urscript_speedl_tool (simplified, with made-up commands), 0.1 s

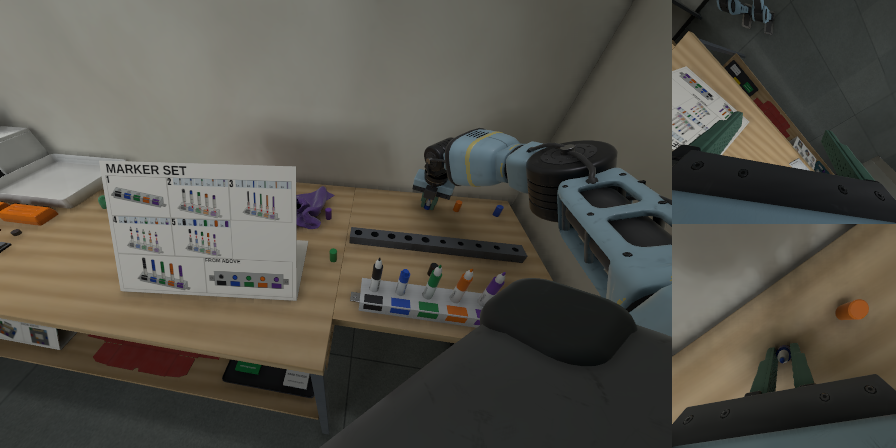R 302 507 652, 12 97 23, 87 1 -49, 19. L -502 34 28, 0 100 0, -86 0 -51, 110. Base. Head -31 42. Camera 524, 0 67 74, 100 0 0

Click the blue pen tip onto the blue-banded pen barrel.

right: speedl(in_tool([0.002, -0.005, -0.059, 0.00, 0.00, 0.00]), a=5)
right: rq_move(255)
left: speedl(in_tool([0.000, 0.000, 0.000, 0.00, 0.00, 0.00]), a=5)
left: rq_move(0)
set_base([0.000, 0.000, 0.00])
set_head([0.00, 0.00])
